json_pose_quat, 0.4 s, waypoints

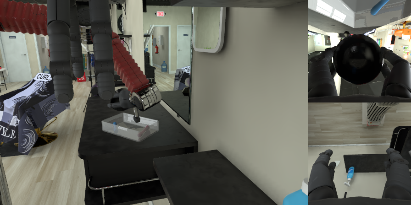R 396 -305 280, 0 0 -100, 0 100 0, 126, tips 18 -74 147, 18 74 147, -18 74 147, -18 -74 147. L 485 295 90, -25 94 -24, -97 -26 -1, 94, tips 18 56 147, 18 -54 147, -18 -47 147, -18 47 147. Camera 411 -579 318, 22 94 -27, 97 -24 -2
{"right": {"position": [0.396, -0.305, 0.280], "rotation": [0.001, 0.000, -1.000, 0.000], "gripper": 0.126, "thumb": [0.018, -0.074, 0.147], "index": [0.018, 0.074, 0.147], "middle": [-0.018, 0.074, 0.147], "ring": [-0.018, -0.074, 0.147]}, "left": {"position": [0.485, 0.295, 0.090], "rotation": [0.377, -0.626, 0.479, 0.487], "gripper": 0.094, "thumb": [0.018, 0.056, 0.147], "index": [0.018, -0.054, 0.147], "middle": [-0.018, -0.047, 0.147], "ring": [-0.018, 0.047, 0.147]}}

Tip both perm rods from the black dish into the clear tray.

{"left": {"position": [0.486, 0.297, 0.091], "rotation": [0.397, -0.604, 0.488, 0.489], "gripper": 0.079, "thumb": [0.018, 0.046, 0.148], "index": [0.019, -0.041, 0.148], "middle": [-0.017, -0.038, 0.147], "ring": [-0.017, 0.038, 0.147]}}
